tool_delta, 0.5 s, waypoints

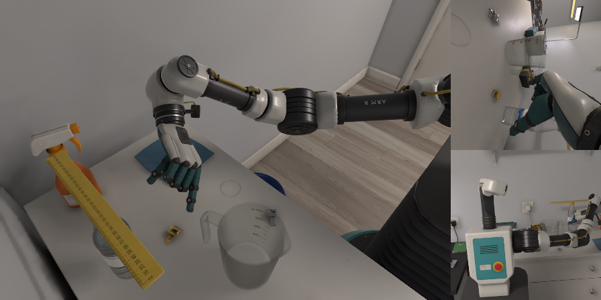R -116 496 356, -40 73 -56, 77 -6 -63, 72, tips 15 -12 123, 16 105 124, 6 43 75, -10 40 66, -21 39 60. Camera 606, 0 72 69, 100 0 0

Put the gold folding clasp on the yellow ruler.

R522522552491496487500t500500500i500500500m500500500r500500500l500500500
